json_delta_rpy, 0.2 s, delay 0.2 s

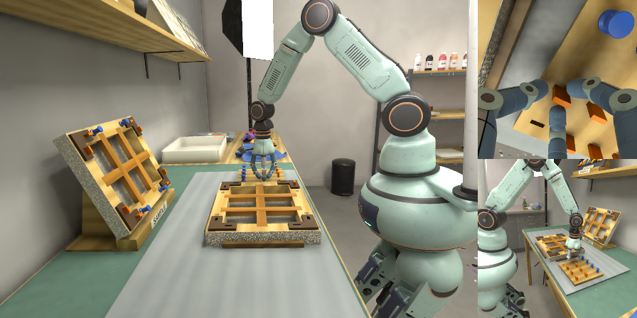R 383 -200 49, -1 0 -100, 0 -100 0, 22, tips 0 -19 146, 17 9 147, -17 10 146. Base. Camera 418 848 398, 5 -97 -26, -100 -5 -4

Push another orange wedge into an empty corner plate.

{"arm": {"grip": 0.04, "thumb": {"thumb_x": 0.0, "thumb_y": 7.0, "thumb_z": 0.0}, "index": {"index_x": -7.9, "index_y": -5.2, "index_z": -0.1}, "middle": {"middle_x": 8.9, "middle_y": -5.8, "middle_z": -0.1}}}
